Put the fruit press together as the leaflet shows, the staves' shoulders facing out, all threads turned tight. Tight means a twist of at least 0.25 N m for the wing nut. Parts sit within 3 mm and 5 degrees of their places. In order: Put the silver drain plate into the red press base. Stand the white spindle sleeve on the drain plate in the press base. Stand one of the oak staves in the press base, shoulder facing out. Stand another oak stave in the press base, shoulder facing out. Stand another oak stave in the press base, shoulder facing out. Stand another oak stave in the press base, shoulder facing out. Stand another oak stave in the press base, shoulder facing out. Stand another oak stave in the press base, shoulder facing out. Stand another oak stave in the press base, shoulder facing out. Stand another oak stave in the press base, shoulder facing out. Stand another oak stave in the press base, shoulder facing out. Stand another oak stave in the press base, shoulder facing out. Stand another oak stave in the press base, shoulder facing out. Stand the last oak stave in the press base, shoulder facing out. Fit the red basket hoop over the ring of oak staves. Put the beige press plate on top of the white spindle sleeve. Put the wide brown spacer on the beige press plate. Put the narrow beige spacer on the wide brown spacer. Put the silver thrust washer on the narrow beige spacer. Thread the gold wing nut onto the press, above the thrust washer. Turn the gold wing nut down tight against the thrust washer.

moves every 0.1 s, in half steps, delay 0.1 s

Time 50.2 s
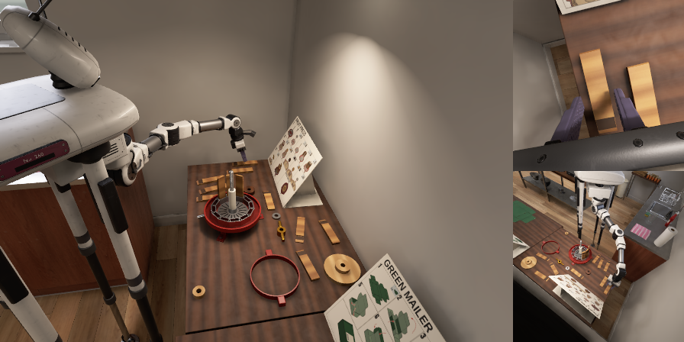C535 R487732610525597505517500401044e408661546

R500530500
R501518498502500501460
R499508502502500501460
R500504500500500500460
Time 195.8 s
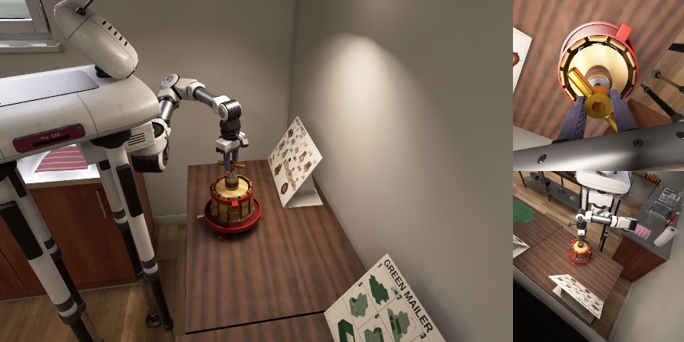C535 R479670498499600501448500415033e417615562

R500498500500474500500e503510505
hold
hold
R498506500
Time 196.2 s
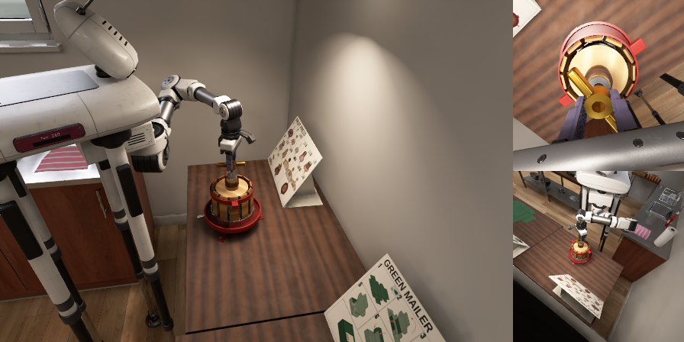C535 R479670498499600500476500403033e417616563

R498512500
R498514500
R500512500
R500510500
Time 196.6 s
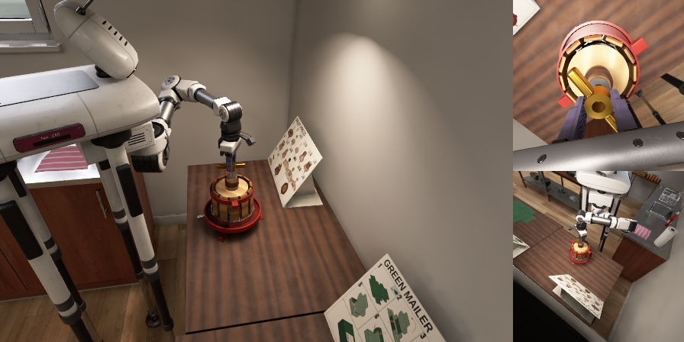C535 R479672498499600500475500403033e418617563

R500506500500504498500
R500502500500524500500
R500500500500548500500
R500500500500576500500
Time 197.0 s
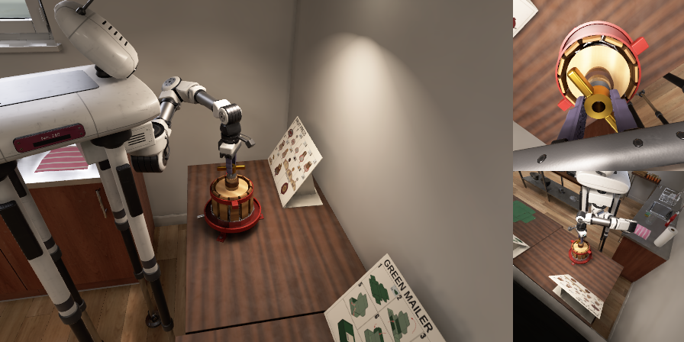C535 R479674498499600501469500405033e418619563

R500500500500594500500
R500500500500600500500
R500500500500602500500e513530505
R500500500500602500500e506512501
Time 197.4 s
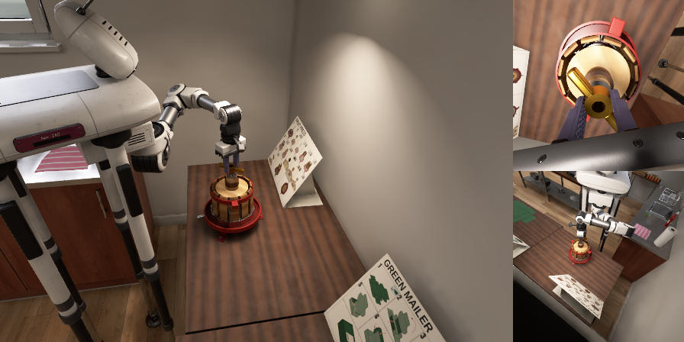C535 R479674498500600501420500439033e422627565

R500500500500602500500e498498500
R500500500500602500500e498498500
R500500500500604500500e496494499
R500500500500604500500e500502500
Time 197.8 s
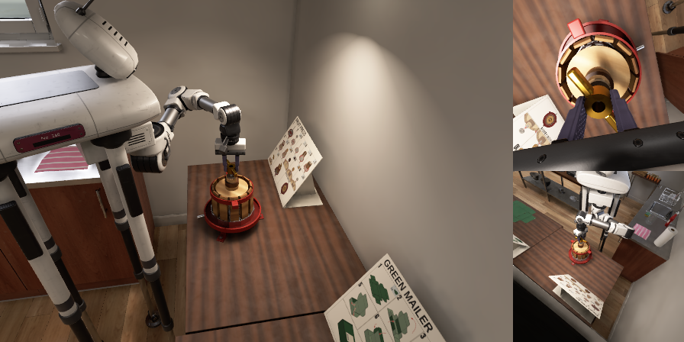C535 R479674498500600501400500507033e422629566

R500500500500604500500e503514503
R500500500500602500500e500506502
R500500500500602500500e498500500
R500500500500602500500e494494499
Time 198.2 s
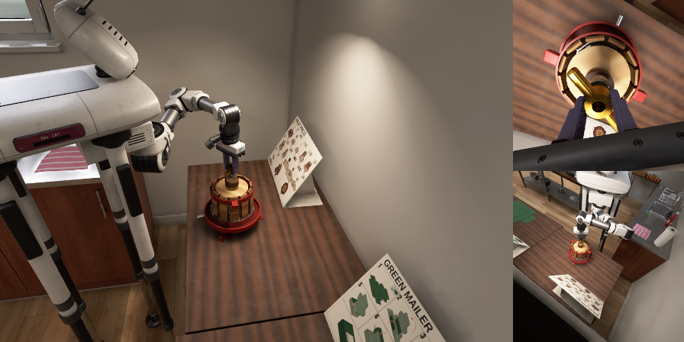C535 R479674498501600501431500572033e422630566

R500500500500604500500
R500500500500604500500e498502502
R500498500500596500500e498502502
R500496500500562500500
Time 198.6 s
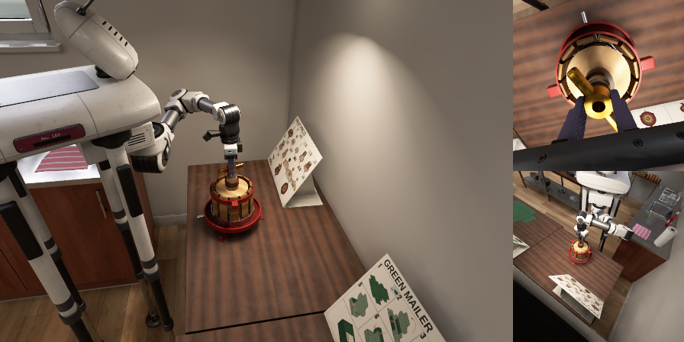C535 R479674498501600501497499600033e422631566

R500492500
R500490500
hold
hold
R498498500
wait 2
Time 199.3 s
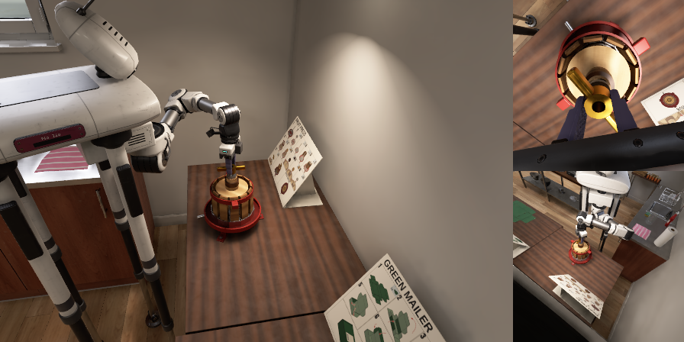C535 R479674498501600500524499597033e422632566

hold
R498500500500500500540
R498500500500500500540
R498500500500500500540
R500500500500500500540
R500500500500500500540
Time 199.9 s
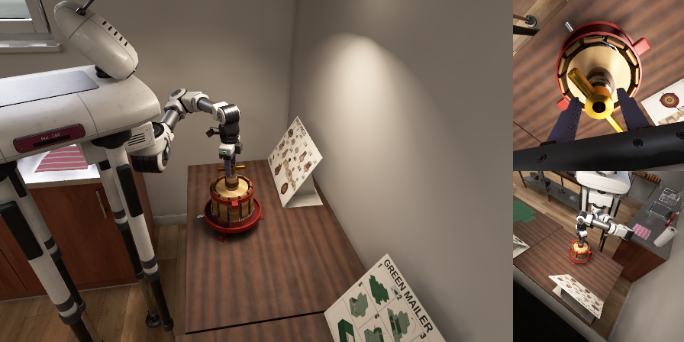C535 R479674498501600500524499597058e422632566

R500500500500500500538
hold
hold
hold
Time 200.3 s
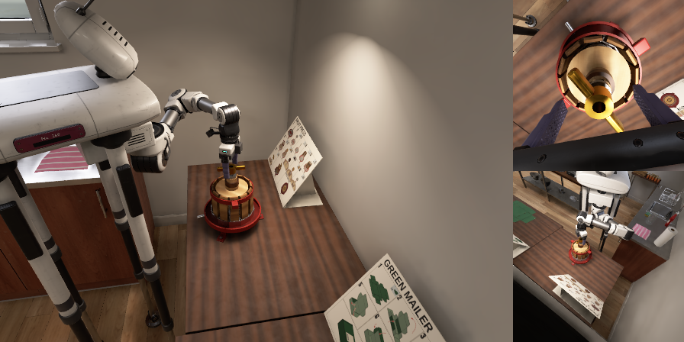C535 R479674498501600500524499597101e422632566

hold
R494500507
R481500522
R468500544
R463500566e407510504
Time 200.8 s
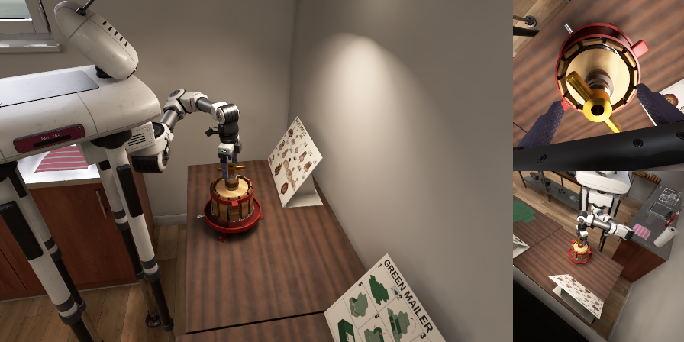C535 R477674500501600500524499597104e419633567

R476502581e396496500
R506500593e429502497
R544500587e484508500
R586502556e551498503
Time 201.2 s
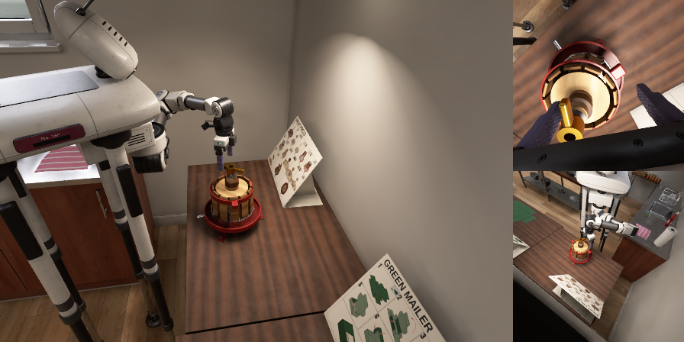C535 R473674515501600500524500597104e401635567

R601504506
R591502448
R554500412
R500500396
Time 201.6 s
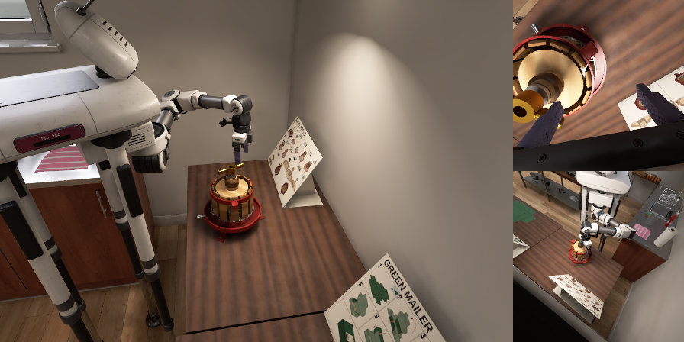C535 R491675519501600500524500597104e416633567

R450502411500500498500
R409502449
R397502502
R412502557
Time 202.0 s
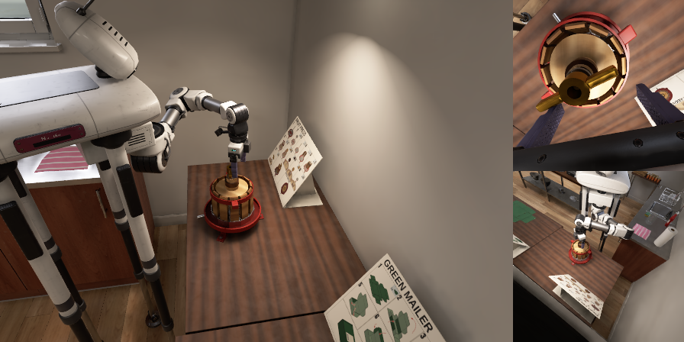C535 R484675502502600501524499597103e421630566

R451502592
R508502602
R557502584
R593502543e565492502
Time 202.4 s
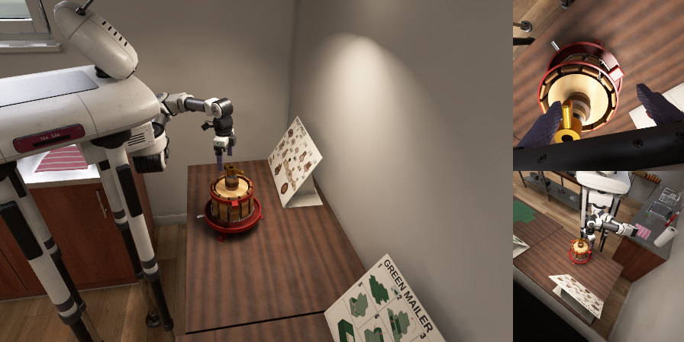C535 R473675517502600500524499597104e401638568

R602502492e601476497
R585500439
R543500407
R486500397
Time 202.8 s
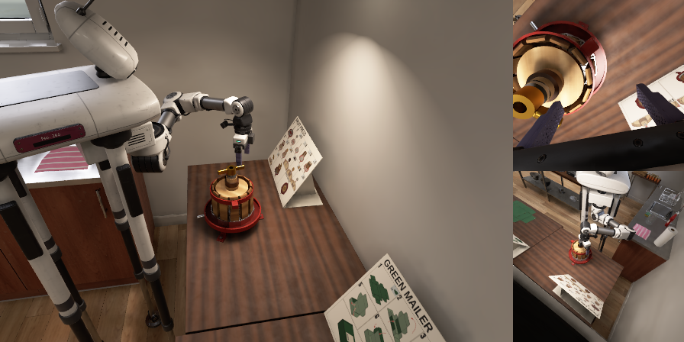C535 R492676517501600500524500597104e418635567

R436502418
R401502464
R398502517
R422502569
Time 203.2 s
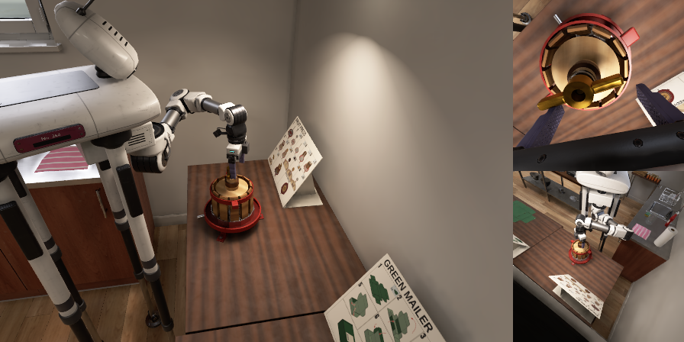C535 R482676502502600501524499597104e421632566

R467502597
R521502601e445512498
R567502576e507468495
R600502530e568454496
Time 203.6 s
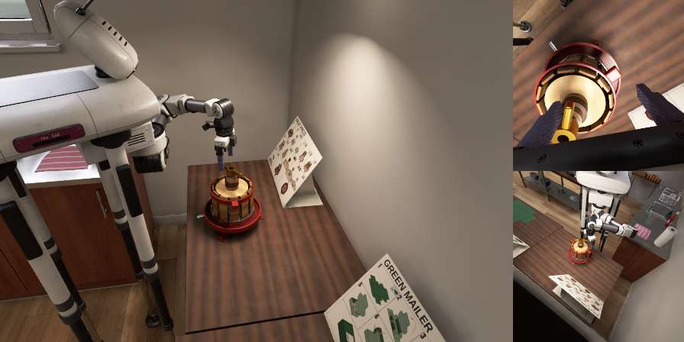C535 R474676518502600500524500597104e401639568

R601502477
R575502426
R528500400
R471500399
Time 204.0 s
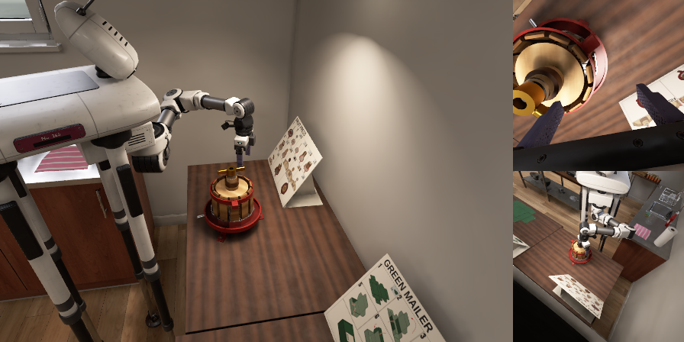C535 R492677516501600500524499597104e418631567

R426500428
R398502480
R401502532
R432502577
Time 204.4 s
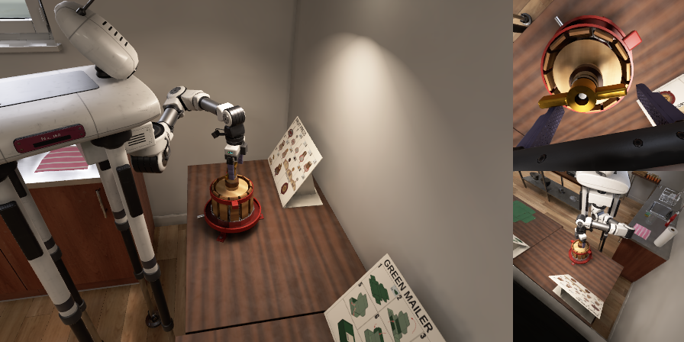C535 R481677502502600501524499597104e418629566

R480502600
R536502596
R575502570
R589502525
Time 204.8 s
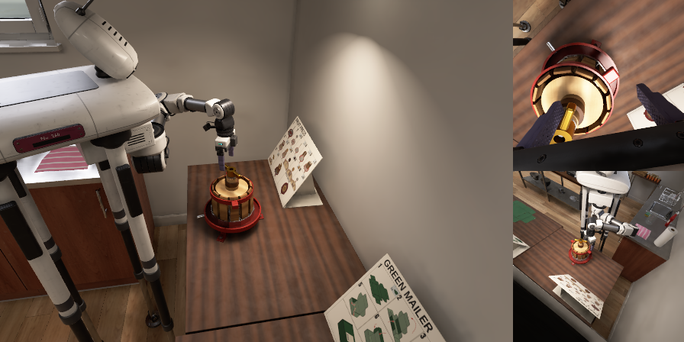C535 R475677519502600500524499597104e400637567

R578502490
R553500473
R530500476e538484496
R511500486
